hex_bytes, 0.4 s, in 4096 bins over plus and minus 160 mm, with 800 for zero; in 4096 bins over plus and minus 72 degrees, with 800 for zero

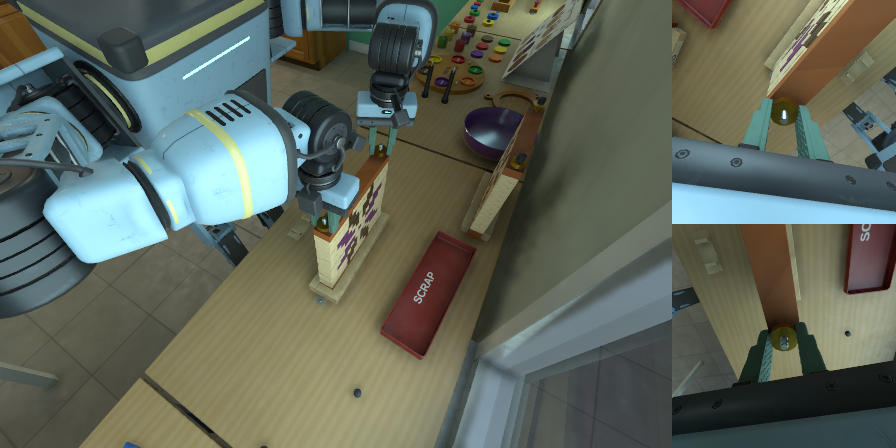R -30 451 329, 1 100 1, 88 0 -48, 27. L 89 451 528, 0 100 0, -100 0 7, 27. Base. Camera 733, -2 81 58, 100 2 0

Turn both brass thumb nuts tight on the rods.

80280680180480D808A7A800800800800800800A57800800800
